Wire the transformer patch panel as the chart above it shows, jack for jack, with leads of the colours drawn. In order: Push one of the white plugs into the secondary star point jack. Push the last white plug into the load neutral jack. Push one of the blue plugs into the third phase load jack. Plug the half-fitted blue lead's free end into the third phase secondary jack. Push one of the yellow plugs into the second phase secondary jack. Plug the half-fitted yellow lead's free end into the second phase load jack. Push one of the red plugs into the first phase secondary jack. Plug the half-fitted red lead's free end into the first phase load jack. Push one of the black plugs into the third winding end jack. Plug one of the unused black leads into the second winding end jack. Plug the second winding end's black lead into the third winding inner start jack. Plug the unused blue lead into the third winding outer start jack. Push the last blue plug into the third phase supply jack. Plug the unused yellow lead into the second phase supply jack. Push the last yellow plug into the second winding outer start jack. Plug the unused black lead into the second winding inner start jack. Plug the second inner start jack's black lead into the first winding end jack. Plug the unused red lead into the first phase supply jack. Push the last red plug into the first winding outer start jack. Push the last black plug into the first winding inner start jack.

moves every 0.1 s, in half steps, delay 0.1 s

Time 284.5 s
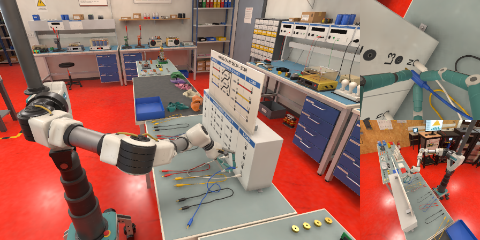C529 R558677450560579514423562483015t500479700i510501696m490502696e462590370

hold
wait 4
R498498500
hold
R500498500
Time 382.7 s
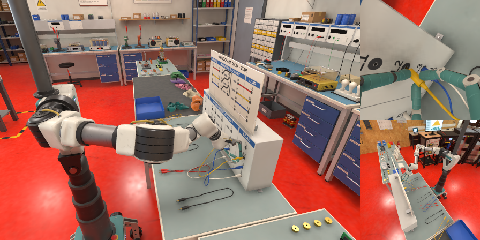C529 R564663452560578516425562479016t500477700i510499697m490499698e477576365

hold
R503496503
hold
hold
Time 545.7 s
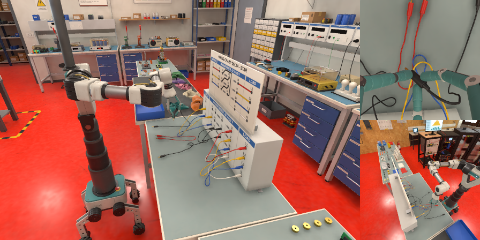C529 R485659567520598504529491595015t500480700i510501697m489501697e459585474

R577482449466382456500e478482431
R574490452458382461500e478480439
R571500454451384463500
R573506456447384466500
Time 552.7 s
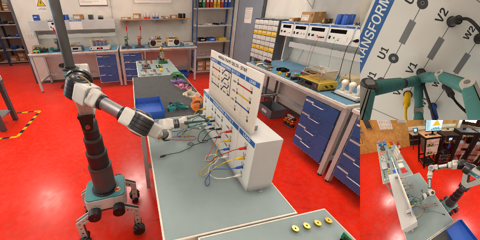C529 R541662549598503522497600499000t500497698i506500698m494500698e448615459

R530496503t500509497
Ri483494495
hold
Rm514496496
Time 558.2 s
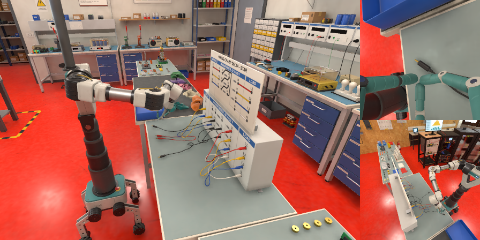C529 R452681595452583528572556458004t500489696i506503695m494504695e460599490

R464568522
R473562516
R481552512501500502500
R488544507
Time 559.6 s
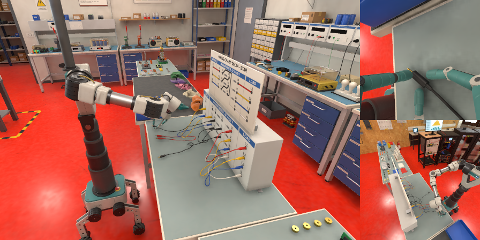C529 R445700600446579530569562462025t500480699i516508699m484508699e457612496

hold
Ri482499494m518499494
hold
hold
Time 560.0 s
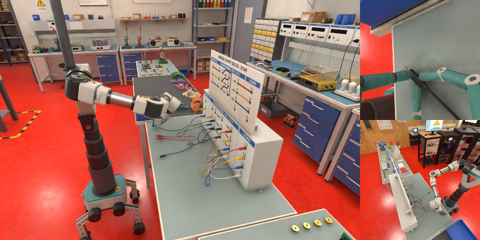C529 R444701600446579530569562461015t500479699i510500696m490500696e457612496

hold
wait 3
R500480498501498496500
R506460493502496490500
R515438483506490483500e512452468
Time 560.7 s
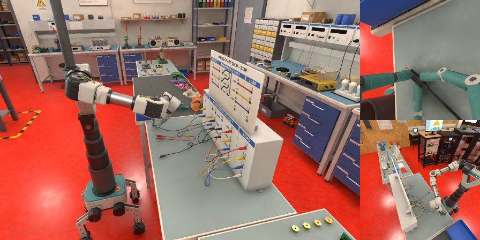C529 R445700600447579530569561462015t500479699i510501696m490501696e457612496

R526428471509482473500
R538422456512472462500
R548420446512466451500
R558420434513456441500
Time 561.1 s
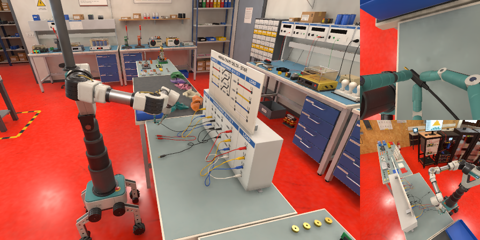C529 R450689595457585529582551473015t500479699i510501696m490501696e459603489

R565422428511450433500
R572424419508442428500
R575426414502436424500e486430416
R580428411497426421500e482432417
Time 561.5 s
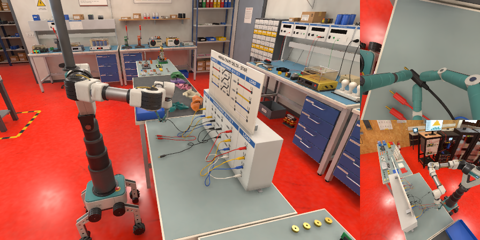C529 R463677582483595526599517502015t500479699i510501696m490501696e459591476

R582430409493418422500e477438420
R582434411486410424500e474450423
R581440413479406429500e471454427
R577446416471402435500
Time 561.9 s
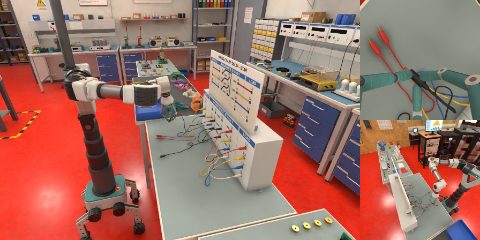C529 R479666567515596522585476546015t500479699i510501696m490501696e456581463

R576450420466400440500
R572456425460398445500
R570460427455398450500
R567464430450396452500e469470451
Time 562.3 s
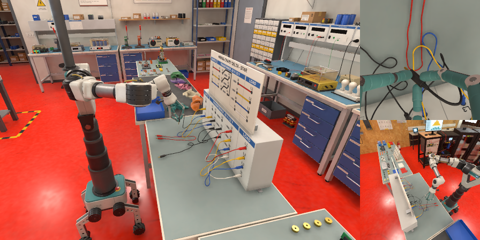C529 R493659553535592519536468588015t500479699i510501696m490501696e451575452

R564464432447398456500e468470453
R564466434442398459500e469468457
R561468437441398463500e470474462
R563472437437400464500e472474464
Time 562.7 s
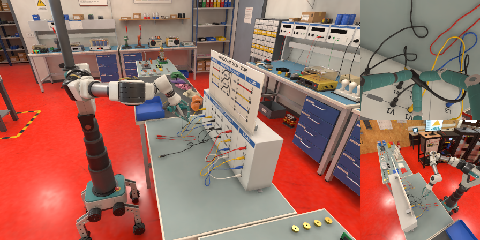C529 R505653542547587517475494597015t500479699i510501696m490501696e446570445

R564474442436400466500e474488465
R566476440434402467500e476500465
R572476442432402467500e479504470
R576480445432406468500e485512478
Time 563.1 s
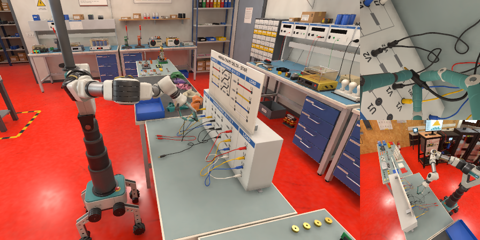C529 R517649531554583516431533564015t500479699i510501696m490501696e442567440

R581482450434412469500e489506485
R580486460441426473500e498512493
R578492470450438477500e504514501
R571498481463454484500e510516509
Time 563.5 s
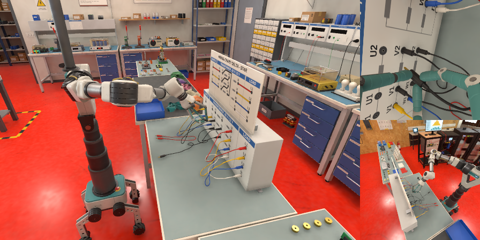C529 R531646523560579514420559510015t500479699i510501696m490501696e440568437

R565502489472466489500
R556504498482478491500
R545504503
R528504505495494497500
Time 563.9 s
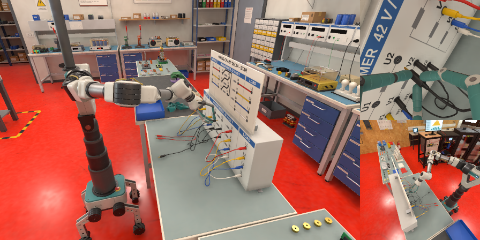C529 R542647521562577514424564485015t500479699i510501696m490501696e442569440

hold
hold
hold
hold
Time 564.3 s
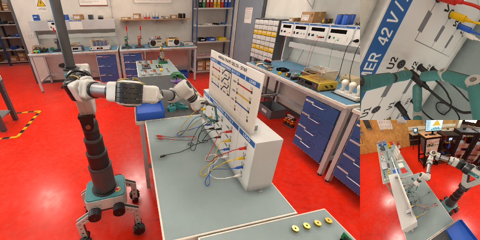C529 R545648522563577514425564483015t500479699i510501696m490501696e444570442

hold
R503494503498500508500
R507492504497498514500
R511490505497498514500
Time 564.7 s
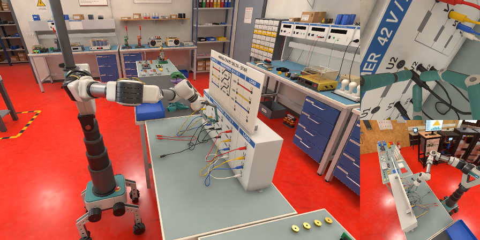C529 R545648521561578514424563483015t500479699i510501696m490501696e444570442

R511494505
R509494504
R512496503
R511496505
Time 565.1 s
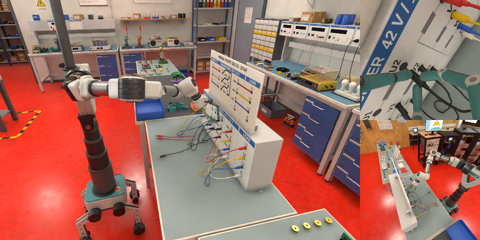C529 R547647522557581513421559481015t500479699i510501696m490501696e446567446

R515496506
R515494508
R516494508
hold
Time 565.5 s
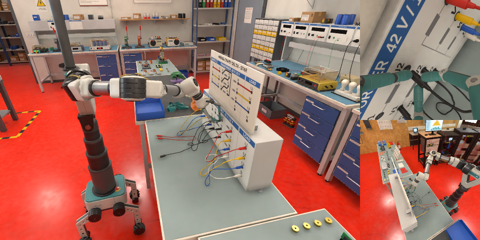C529 R549647523557581513421558481015t500479699i510503696m490504696e447567447

hold
hold
hold
hold
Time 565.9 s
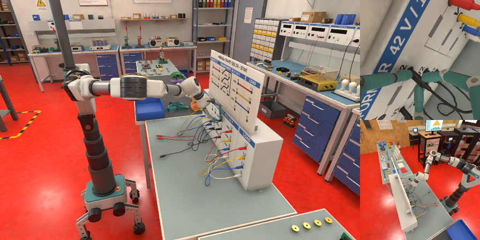C529 R550647523557581513421558481016t500479699i510504696m490504696e447567449

hold
R500500500504500483500t500503500i505504503m495505503
R498504500509500463500t500504500
R492510500514500446500t500499500i502502502m497502502
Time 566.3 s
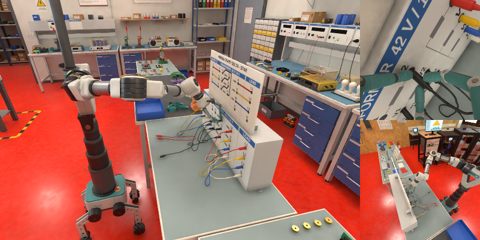C529 R551646523560579514424562482018t500481699i512506698m488507698e447567448

R485510500516500436500t500505498i491495497m509495497e465616434
R479508501517500432500t500516494i479488491m522488491e456640435
R473510500518500428500t500524491i471483485m530483485e455642448
R466512496518500426500t500495503i504505502m497504502
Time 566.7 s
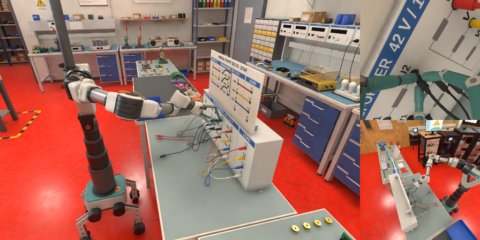C529 R551647523583553518448585488009t500490696i510503698m489504698e443583438

R458516496516498426500t500491505i505507503m495505503
R455516497515498434500t500490504i505508502m495506502
R459516498514498444500t500497501i503503501m498503501
R473512501510498461500t500501500i500499500m500500499
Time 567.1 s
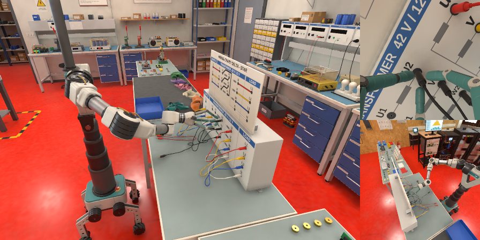C529 R547647522596516520484599496024t500482700i515510700m485509700e437602434

R483506502t500502499
Ri499499499
Rm500499500
hold
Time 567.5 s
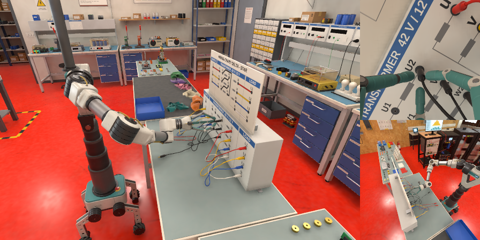C529 R545648522598503522497600499021t500483699i514508699m485509699e435608435

hold
hold
hold
hold
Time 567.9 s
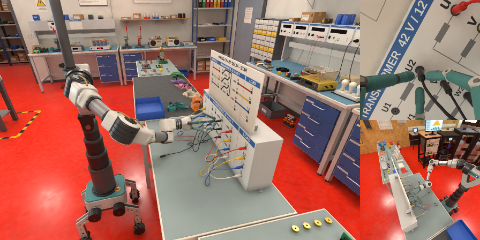C529 R545648522598503522497600499020t500483699i514508699m485508699e435608435

hold
hold
Rt500504500i496498500m504498500
R498498500
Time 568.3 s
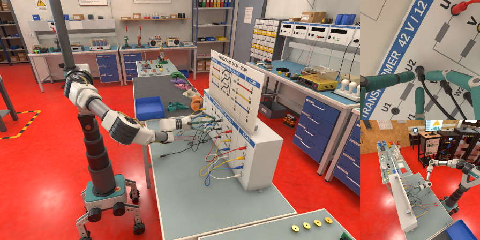C529 R545648522598503522497600499020t500484699i514508699m486508699e435608435

Rt500504500i496498500m504498500
R500500500t500504500i496498500m504498500
R501496502t500504500i496498500m504498500
R505492503t500504500i496497500m504498500
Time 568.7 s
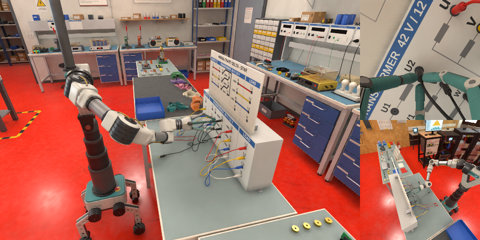C529 R545648521598503522497600499008t500490699i509505699m491505699e435608434

R511490505t500504500i501500500m499500500
R516490504t500504500i501500500m499500500
R520494503t500502499i495497498m505497498
R522496503t500504498i488493496m512493496
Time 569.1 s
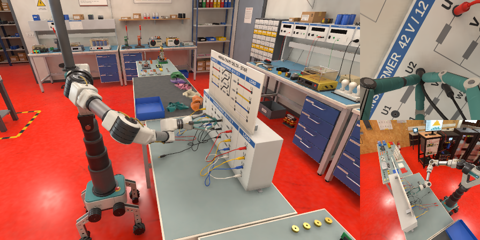C529 R547647522598503522497600499005t500494699i509505700m491505699e436608435

R526496504t500503498m512494496
R528496505i489495497m511496497
R526494504t500504499i489496497m510497497
R520494501t500505499i491496497m510496497
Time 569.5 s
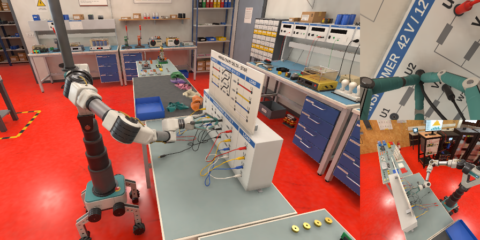C529 R548648522597503522497600499003t500494698i508503699m492504699e437608436

hold
hold
hold
hold
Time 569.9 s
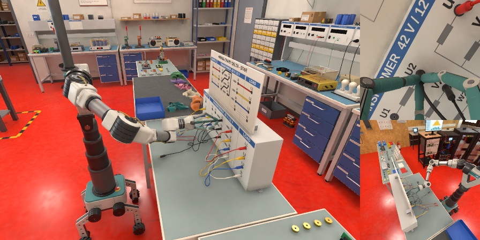C529 R548647522597504522497600499003t500494698i508504698m491504699e437608436

hold
R510494500t500502500i495497499m506497499
R500494498t500501500i499500500m501500500
R487492495500500500500t500499500i501500500m499500500
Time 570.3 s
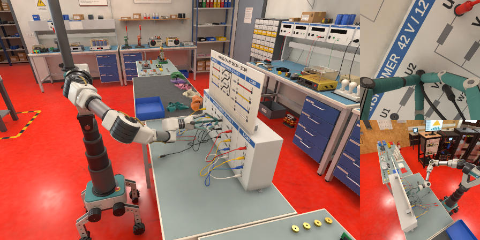C529 R548647522597504522497600499004t500494698i508504699m491504699e437608436

R471490493500500502500t500498500i502501500m499501500
R451484488499500506500t500497500i502501500m499501500
R434474485500500510500t500497500i503502500m499501500e471472460
R421458486499500520500t500491500i507504500m494504500
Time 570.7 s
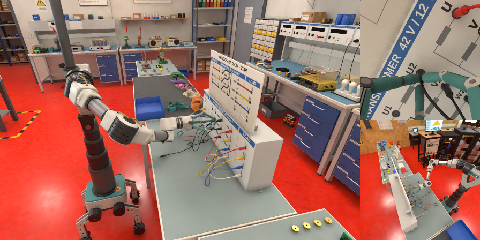C529 R544646520597506522494600499009t500491698i510505699m489506699e435607433

R416444489504502534500t500487501i510506501m491506500
R415448501521508557500t500489501
R418458515540516578500
R425476529557526593500t500498500
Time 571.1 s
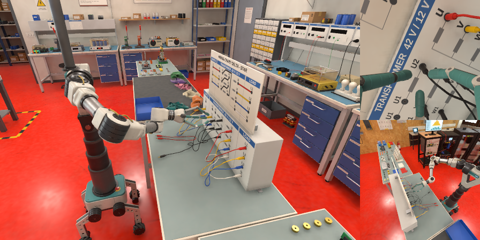C529 R531640518595525521473596505032t500478699i520511700m480511699e429600425

R431494536564536598500
R438506542562548600500e538446528
R443512546558556599500
R447516547552566597500
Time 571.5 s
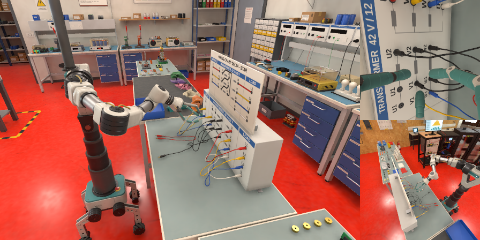C529 R520641523574564519435562545034t500477699i520511700m480512699e431592425

R448518545546574596500
R447522547539584590500
R449526547532592586500
R448532551523598580500e556490580
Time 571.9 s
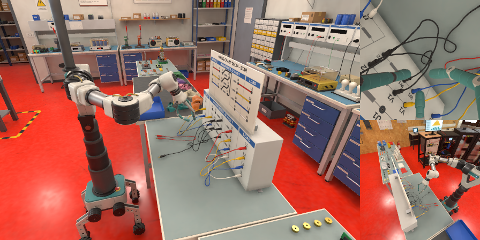C529 R510647530540590516444511582034t500477699i520511700m480512699e440585435

R446536550516602576500e549496576
R446538550509606572500e546500580
R445540548500610568500e540510578
R444542550493612562500e537510575
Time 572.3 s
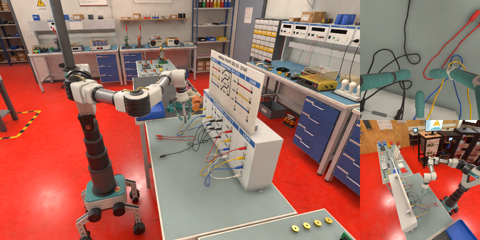C529 R500653538506599511499489599034t500477699i520511700m480512699e449584449

R444546550484614558500
R444548552476614554500
R444546552469614550500
R440550551463614549500
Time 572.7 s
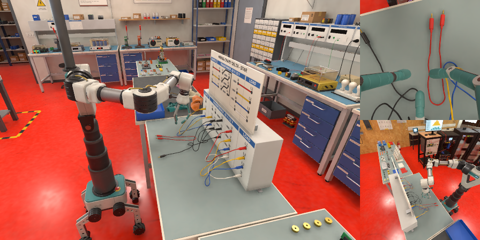C529 R489661546479597507560507580034t500477699i520511700m480512699e455586461

R440550549458610545500e518520568
R443548546455602538500
R452540542457588533500
R461534533463570524500
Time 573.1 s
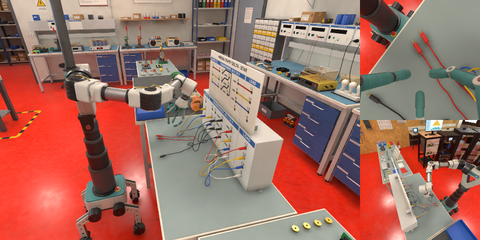C529 R479669553458591504588539527034t500477699i520511700m480512699e458589473

R471524524471550517500
R482514514483530510500
hold
hold
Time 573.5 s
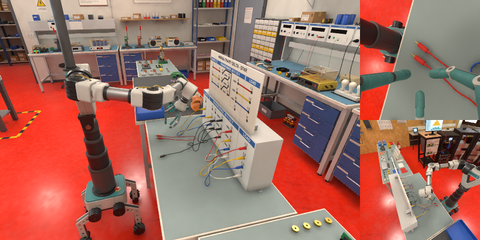C529 R474673557450587503587550496034t500477699i520511700m480512699e460592480

R496498501
hold
hold
R483520502499500504500i499499500m501500500
R466542504500502510500t500510497i486492495m513493496
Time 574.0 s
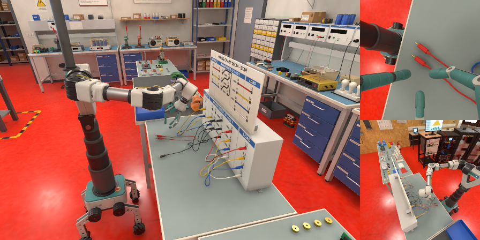C529 R474673557450587504586550494034t500477699i520511700m480512699e460592480

R451566504500502516500t500502500i498499500m501499500
R445576505501502519500t500507499i491495498m508495498
R445578505502502517500t500497502i505503502m496502502e492548506
R448576503501502513500
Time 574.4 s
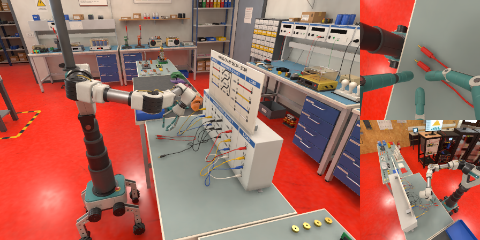C529 R468681558444583504582556494020t500482698i513507698m486508698e459598480

R458568504i506504502m495503502
R468562502501500504500
R479550503
R487542503
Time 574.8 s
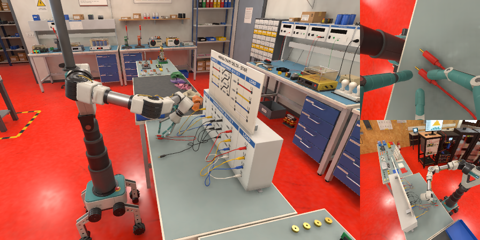C529 R460693558439579505579561493027t500480700i517510700m483510700e458605481

R491532502
R494526500
R496516501
hold
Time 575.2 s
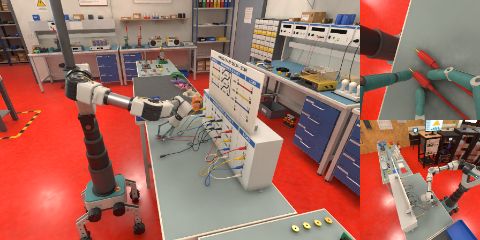C529 R458700558438579505578562494027t500480700i517510700m483510700e457609482

R498504501
hold
Ri501503501m500504501
Ri502504501
Ri474487489m526488489
hold
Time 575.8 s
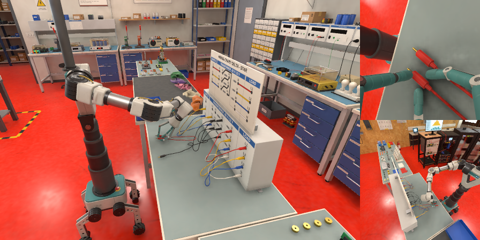C529 R459700558439579505579562494026t500480700i517508699m482507699e457609483

Rm520490491
Ri482499494m519498494
Ri482501494m518500494
Rt500499500
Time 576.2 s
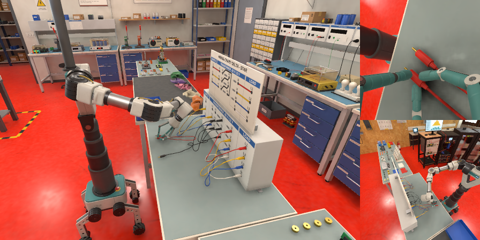C529 R459701558439579505579562494015t500479700i510499696m489500696e457609483

Rt500501500i483499494
hold
Rm518498494
hold
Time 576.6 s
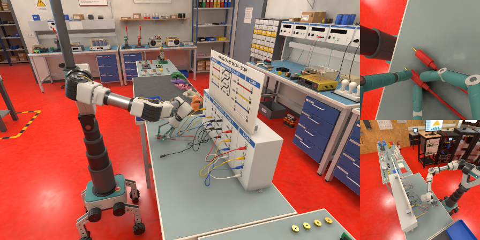C529 R459701558439579505579562494015t500480700i510501696m489501696e457609483

hold
R500478502503496497500
R503454505506490491500
R512430511517476482500
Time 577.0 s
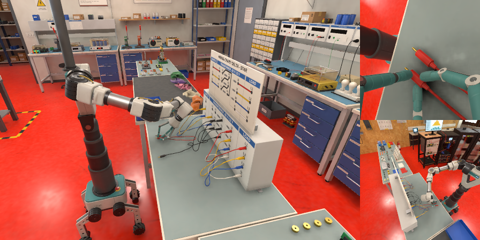C529 R459700558439579505579561494015t500480700i510501696m489502696e457609482

R518416517526462469500e507446471
R527408523538442456500e506442467
R534406529543424445500e503438462
R539410534543410436500e502444467
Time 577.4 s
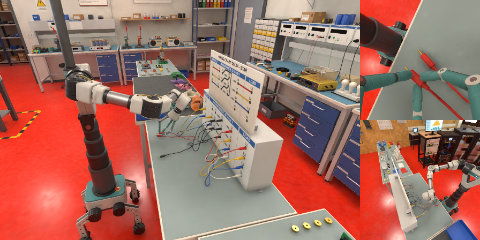C529 R463689560450586506586548517015t500480700i510501696m489502696e458601478

R542416537537402433500e500450473
R544422538530398431500e500454482
R544426538519394431500
R544432538511392433500
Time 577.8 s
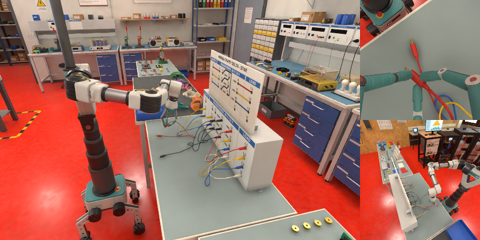C529 R472676566481598508573508567015t500480700i510501696m489502696e458592473

R544434540502390433500
R546438540493390436500e505458514
R548440541484388438500
R551444542476388440500
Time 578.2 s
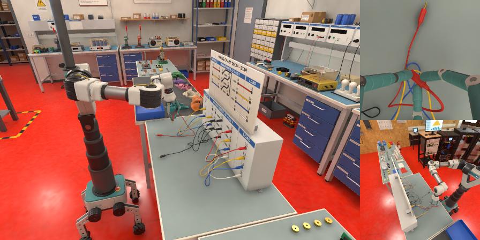C529 R482666572514599511519487597015t500480700i510501696m489502696e459586474

R553448542468388445500
R555450543460388447500e504454534
R558452541454390452500e503448536
R559452544448390454500e501440537
